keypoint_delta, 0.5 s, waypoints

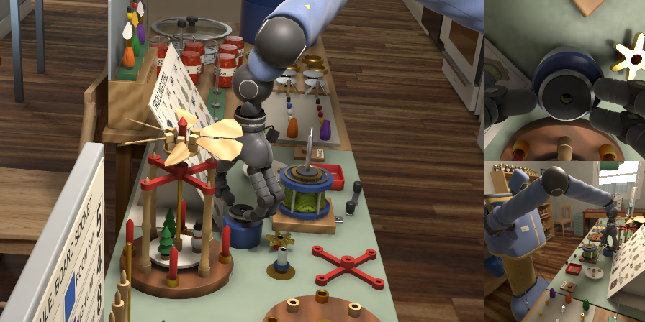R 50 743 1402, -1 100 0, 69 0 -72, 48, tips 0 -36 159, 15 35 161, -15 35 160. Base. Camera 807, 3 41 91, 100 -7 0

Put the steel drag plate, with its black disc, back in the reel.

R500501500515499485486499516t500507500i500493500m500493500
